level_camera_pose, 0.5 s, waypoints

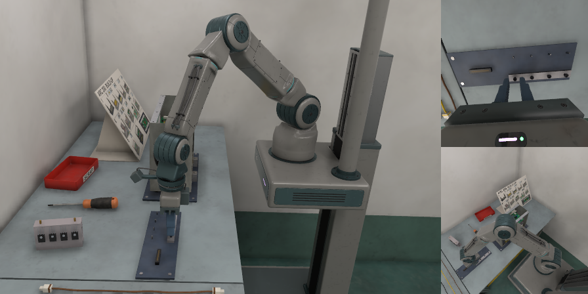R -96 595 888, 0 100 0, -4 0 100, 22. Base. Camera 639, 2 38 93, 100 -6 0
R476649472500600500496500600022 B500500500

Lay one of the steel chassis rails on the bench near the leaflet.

R476633477500600500503500600022
